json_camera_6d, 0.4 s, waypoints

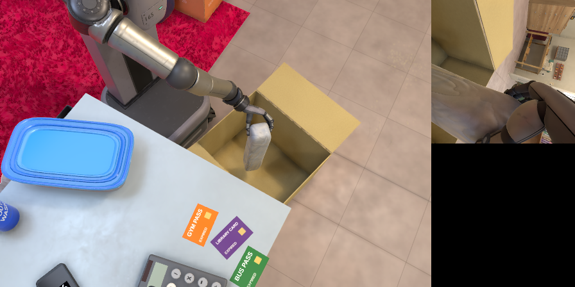R 165 -49 1337, 18 94 30, 97 -22 10, 67, tips 13 -4 105, 18 76 105, 4 75 105, -10 73 102. Camera 1670, 0 -39 -92
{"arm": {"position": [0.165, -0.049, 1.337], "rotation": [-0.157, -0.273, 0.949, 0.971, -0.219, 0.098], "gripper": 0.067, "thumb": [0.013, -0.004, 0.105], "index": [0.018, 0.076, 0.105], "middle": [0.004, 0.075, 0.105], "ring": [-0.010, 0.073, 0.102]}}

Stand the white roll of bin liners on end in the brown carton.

{"arm": {"position": [0.165, -0.030, 1.379], "rotation": [-0.157, -0.272, 0.949, 0.970, -0.224, 0.097], "gripper": 0.053, "thumb": [0.012, 0.018, 0.106], "index": [0.017, 0.063, 0.105], "middle": [0.003, 0.069, 0.104], "ring": [-0.010, 0.071, 0.102]}}
